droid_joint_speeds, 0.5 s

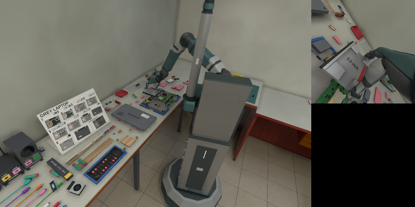R joints -59 55 102 -15 -20, 358 511 901, 21 -5 -98, 26 97 0, 96, tips 15 -20 119, 21 111 122, 4 110 124. Torso joints 771. Base. Camera -996 198 1737, 80 16 -58, 24 -97 5

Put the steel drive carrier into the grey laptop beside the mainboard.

[-0.01, -0.01, 0.01, -0.01, 0.00, 0.00, 0.000, 0.000, 0.000, 0.000, 0.000, 0.000, 0.000, 0.000, 0.000, 0.000, -0.020, 0.000, 0.014]
